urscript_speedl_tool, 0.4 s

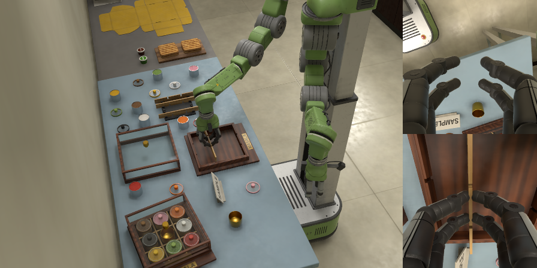R -56 1340 1319, 2 100 1, 97 -2 26, 0, tips 18 -6 146, 18 8 146, -18 8 146, -18 -6 145. L 301 1233 958, 0 100 0, -12 0 -99, 27, tips 18 22 147, 18 -21 147, -18 -21 147, -18 21 147. Base. Camera 1408, -5 70 71, 100 7 0

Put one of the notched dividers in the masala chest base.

speedl(in_tool([0.000, -0.007, 0.015, -0.01, 0.00, -0.01]), a=5) # right
rq_move(255) # right
set_thumb([0.000, 0.000, 0.000]) # right
set_index([0.000, 0.000, 0.000]) # right
set_middle([0.000, 0.000, 0.000]) # right
set_ring([0.000, 0.000, 0.000]) # right
speedl(in_tool([0.000, 0.000, 0.000, 0.00, 0.00, 0.00]), a=5) # left
rq_move(200) # left
set_thumb([0.000, 0.000, 0.000]) # left
set_index([0.000, 0.000, 0.000]) # left
set_middle([0.000, 0.000, 0.000]) # left
set_ring([0.000, 0.000, 0.000]) # left
set_base([0.000, 0.000, 0.000])
